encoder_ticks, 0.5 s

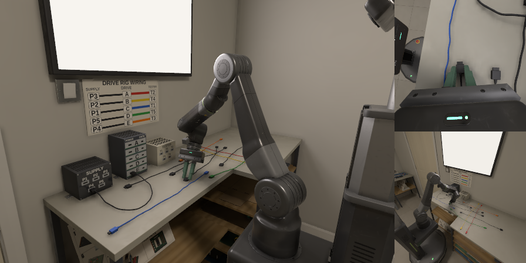R joints 14 38 87 28 72 -130, 479 -65 15, -11 49 -87, 98 22 0, 19. Torso joints 330. Base. Camera -85 652 459, 56 -79 -25, -81 -59 2
2213,2476,3042,2365,2866,572,19,330,0,0,2048

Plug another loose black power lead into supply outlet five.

2212,2386,3009,2399,2953,696,0,330,0,0,2048
